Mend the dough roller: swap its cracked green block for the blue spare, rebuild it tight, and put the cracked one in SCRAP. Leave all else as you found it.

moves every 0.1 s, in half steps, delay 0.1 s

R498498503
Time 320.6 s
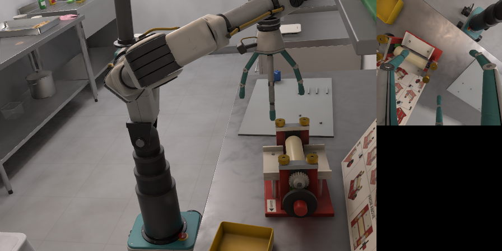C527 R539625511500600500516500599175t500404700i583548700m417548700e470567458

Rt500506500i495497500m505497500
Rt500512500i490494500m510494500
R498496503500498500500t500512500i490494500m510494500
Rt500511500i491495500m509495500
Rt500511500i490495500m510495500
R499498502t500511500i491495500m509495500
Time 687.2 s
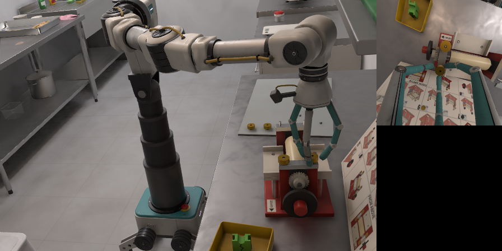C527 R553639457500600500526500597035t500477699i520512700m479511699e475575503

R498496506500356500500
R498496506501356498500
R499496504501356498500
R499496504501356498500
R498496506500356500500
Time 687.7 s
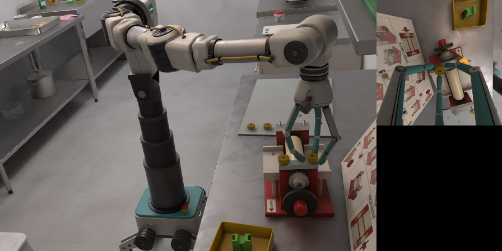C527 R553639457500600501429499571035t500476699i520512700m479512699e476575503

R497496505498356499500
R496496507498356499500
R495496504501356498500
R496498507500354500500
R497498505500354500500
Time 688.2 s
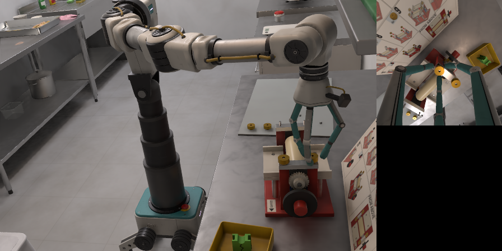C527 R553639457500600500401500485035t500476699i520512700m479512699e475575502

R497498505500356500500
R495496504500356500500
R497496505502356501500
R497496505500356500500
R497496505500356500500
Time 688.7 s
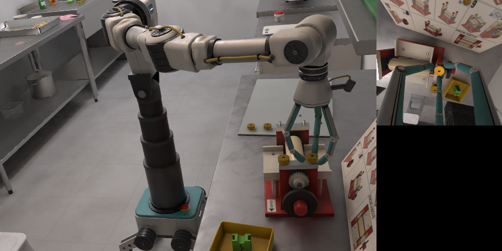C527 R553639457500600500464500407035t500476699i520512700m479512699e475575502

R495496504501362498500t500502500i498498500m502498500
R495496504502400501500t500504500i496497500m504497500
R495496504500442500500t500504500i496497500
Rt500504500i495498500m504498500
Rt500504500i499500500m504498500
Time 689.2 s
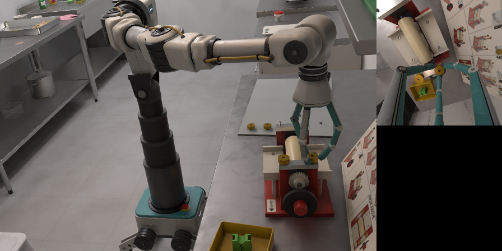C527 R553639457500600500545500411027t500480699i517510700m483510699e475575502

Rt500504500m505498500
Rt500502499i494496498m504498498
Rt500508497i486491495m511493495
Rt500511496i482489493m514491494
R497496505500526500500i484490494
R498496506500570500500
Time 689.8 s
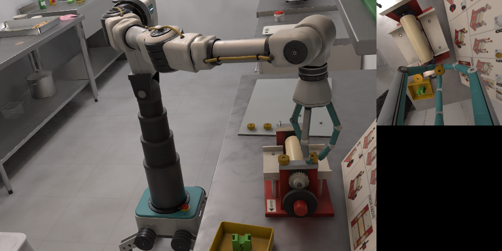C527 R553639457500600500548500412022t500483699i515509699m485509699e474575502

R498496506500610500500
R498496506500634500500
R499496504500640500500
R499496504500644500500
R499496504498644499500
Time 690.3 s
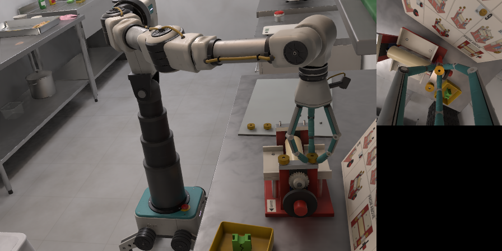C527 R553639458500600500459500409022t500483699i515509699m485509699e475575502

R499496504498644499500
R499496504498644499500i484491494m514490494
R501496503500644500500t500512496i482489493m516489493
R501496503500646500500t500514495i480488492m518487492
R501496503500646500500t500515495i479487491m520487492
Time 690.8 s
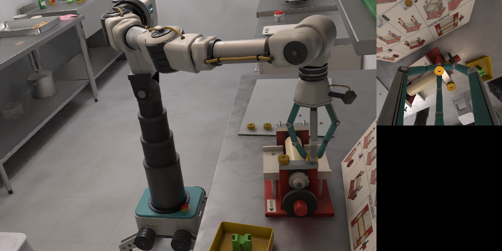C527 R553639457500600500402500479022t500484698i515510699m485509699e475575502

R499496502499644502500
R499496502497644501500i480486491
R499496502497644501500
R497496501498646499500
R497496501498644499500
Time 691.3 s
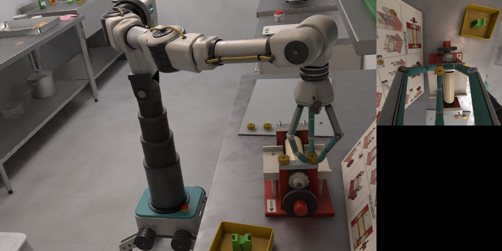C527 R553639457500600500441500581021t500484698i515510699m486510699e476576503

R497496501498644499500
R496496502498644499500t500513496m519485492
R494496501500646500500
R494496501500646500500e507492504
R494496501500646500500t500514495i478488491m517485492
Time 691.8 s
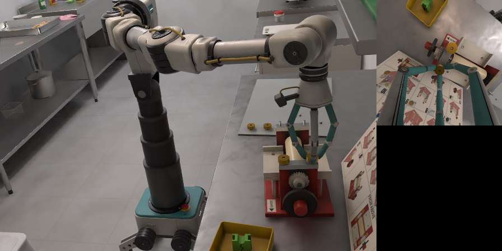C527 R553639457500600501540500592021t500484699i515509699m486509699e475576503

R494496501497644501500
R495496504499644502500
R495496504500644500500
R495496504500646500500
R495496504498622499500t500508498i489494497m509493497
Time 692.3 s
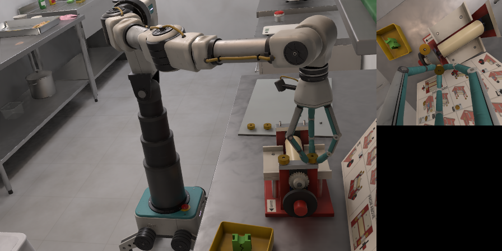C527 R553639457500600500599500511021t500483698i515509699m486508699e475575502

R495496504500580500500t500501500i500500501m500501500
R495496504500514500500t500499500i501501500m499501500
R495498504500444500500t500499500i501501500m499500500
R498498503500392500500t500498500i501501499m498500500
R498498503500366500500t500497500i502500500m498501500
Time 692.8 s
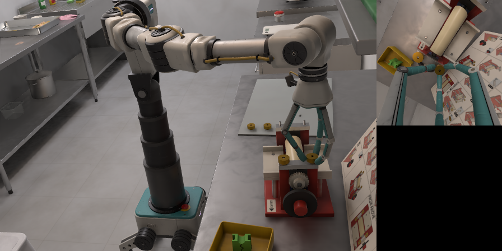C527 R553639457500600500600500497026t500482699i518511700m484510699e475575502

R498496503500358500500t500497500i502501500m497501500
R498496503500356500500i502501500m497501500
R499496504500356500500t500498500
R499496504500356500500m498501500
R499496504500356500500
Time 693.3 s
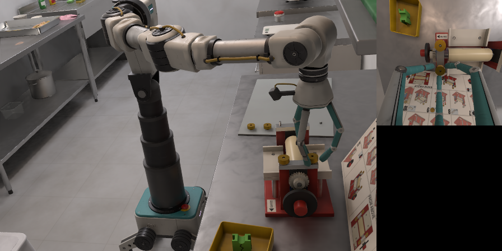C527 R553640457500600500545500589033t500477699i520512700m480511699e475575503

R499496504501356498500t500499501
R498496503501356498500
R498496503501356498500
R498496506500356500500
R498496506500356500500
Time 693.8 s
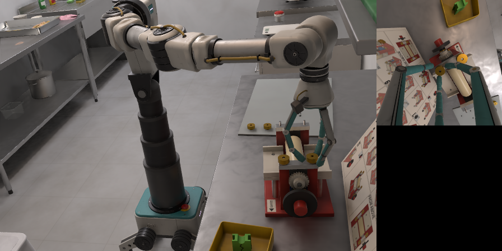C527 R553639457500600501455499589035t500476700i520512700m479512699e476575503

R498496506498356499500
R497498505500354500500
R497498505501354498500
R496498507500356500500
R497496508501356498500
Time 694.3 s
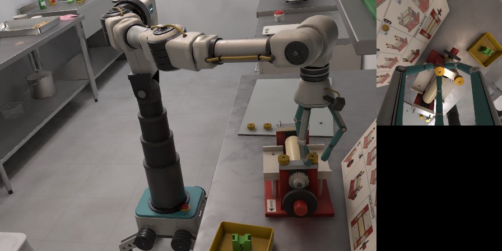C527 R553639457500600500400500505035t500476700i520512700m479512699e476575503

R496496507500356500500
R497496505500356500500
R497496505500356500500
R497496505501356498500
R494496506501356498500
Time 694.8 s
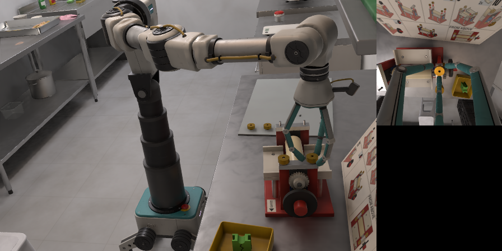C527 R553639458500600500454500411035t500476700i520512700m479512699e475575502

R494496506501356498500
R495498504500356500500
R496498502500378500500t500506500i495497500m504498500
R496496502500420500500
Rt500506500i495497500m504498500
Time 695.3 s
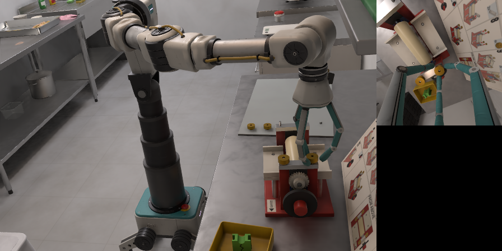C527 R553640458500600500539500408029t500480700i518511700m481511699e474575502

R497496505t500506500i495497500m504497500
Rt500501500i499499500m504497500
Rt500505498i495496498m504498499
Rt500511496i488492495m512493496
Rt500517494i480487491m519489492
R497496505500506500500t500518494i478486491m521488491
R497496505500546500500
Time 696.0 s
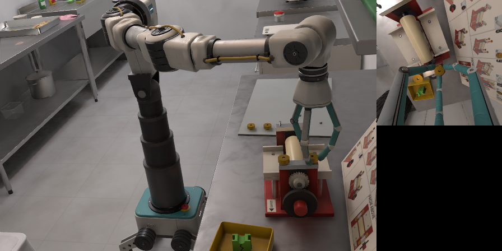C527 R553640458500600500548500412022t500484699i514509700m484509700e474575502

R498496506500590500500t500517494
R499496504500626500500
R499496504499638502500
R499496504497642501500
R499496504497644501500
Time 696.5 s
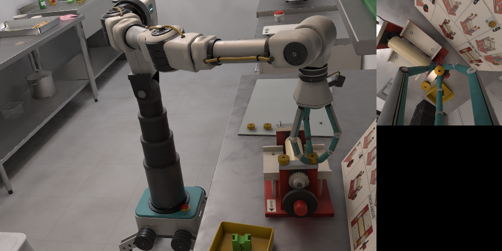C527 R553640458500600500479500402021t500484699i514509700m485509699e475575502

R499496504498644499500
R501496503498646499500
R501496503500646500500
R501496503500644500500
R499496502500644500500
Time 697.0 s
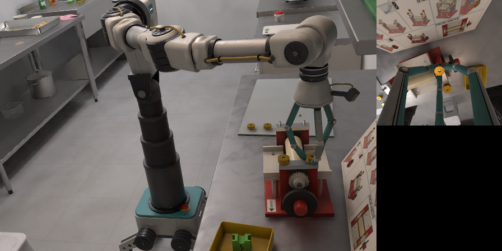C527 R553640458500600500408500460021t500484699i514510700m485510699e475575503

R499496502498644499500
R497496501498646499500
R496496502497644501500t500515495m520486491
R496496502500644500500
R496496502500644500500
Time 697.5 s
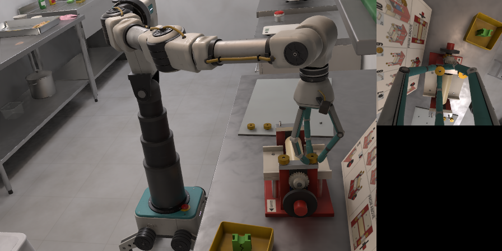C527 R553640457500600500419500559021t500485699i515510700m485509699e476575503

R496496502500646500500
R496496502499646502500
R496496502499646502500i478486490m520488491
R495496504497644501500
R495496504498644499500
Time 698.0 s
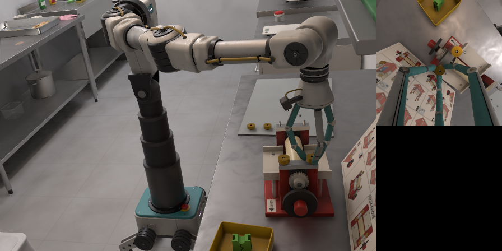C527 R553640457499600500521500598021t500485699i516509700m486509699e476575503

R495496504498644499500
R495496504500644500500
R497496505500644500500
R496496507500646500500
R496496507498638499500t500512497i482491494m514491495
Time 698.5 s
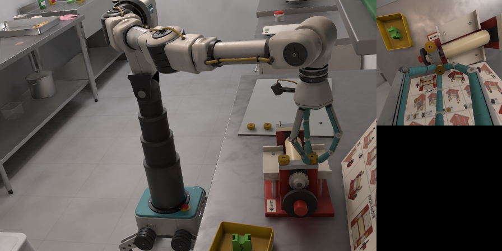C527 R553640457500600500595500532021t500484699i516509700m486509698e475576502

R497496505497600501500t500504499i494497498m505497499
R497496505500550500500t500500499i501500500m500501500
R498496503500480500500t500499500i501501500m499501500
R498496503500422500500t500499500i501501500m498501500
R498496503500384500500t500498500i502501500
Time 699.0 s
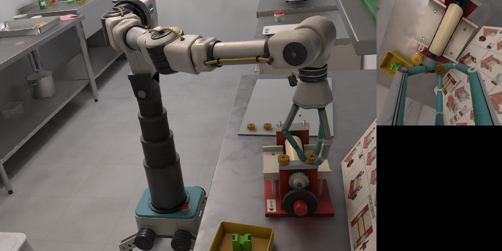C527 R553640457500600500599500483025t500483699i518510700m484510699e475576502

R498496503500368500500t500495500i504502500m496502500
R498496503500364500500t500495500m497501500
R498496503500362500500i501501499
R498496503500362500500m499500500
R499496504500362500500
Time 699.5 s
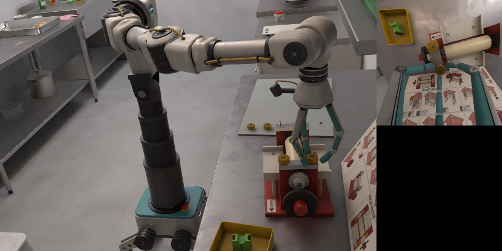C527 R553640457500600500567500574034t500477699i521512700m480512699e475576502

R499498504501364498500
R499498504501364498500
R497496505500364500500
R497496505500362500500
R497496505500362500500
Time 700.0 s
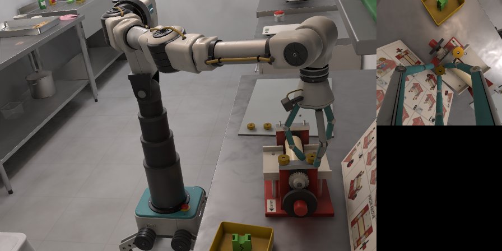C527 R553640457500600500485500599034t500477699i521512699m480512699e476576503

R498496506500362500500
R498496506501364498500
R498496506501364498500
R497496505501364498500
R497496505500362500500
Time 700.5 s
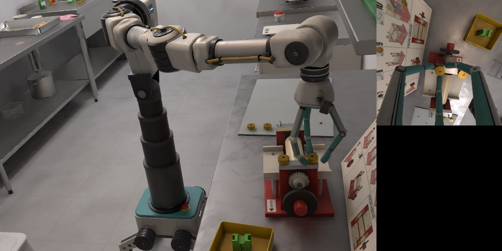C527 R554640457500600500405500532034t500477699i521512699m480512699e476575503

R496496507500362500500
R496496507500362500500
R496496507501364498500
R497496505501364498500
R497496505501364498500
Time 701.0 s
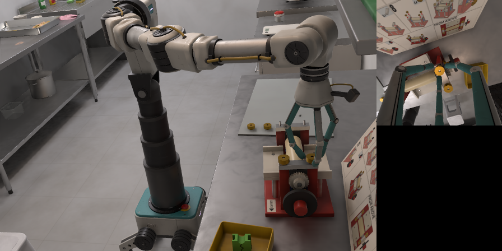C527 R553639458500600500422500438034t500477699i521512699m480512699e475575502

R497496505500370500500t500502500i498499500m502499500
R497496505500404500500t500504500i496498500m504498500
R495496504500444500500t500504500m504498500
Rt500504500i496498500m504498500
Rt500504500i497498500m499500500
